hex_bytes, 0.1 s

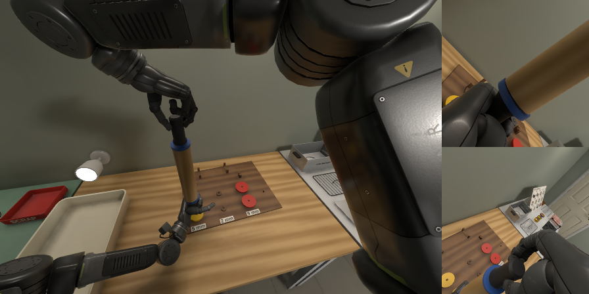R -108 168 327, 1 100 6, 83 -4 55, 24, tips 15 27 124, 24 66 125, 7 65 125, -10 43 56, -22 41 51. L -55 516 366, 86 -7 50, 51 2 -86, 12, tips 7 -4 123, 20 -28 77, 5 -33 71, -9 -31 67, -19 -30 65. Base. Head -15 36. Camera 647, 0 59 80, 100 0 0

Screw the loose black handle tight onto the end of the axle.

7F87FF7FD800800800E98800800800800800800800800800800800800800800800803806800800800800DD8800800800800800800800800800800800800800800800800800800800800
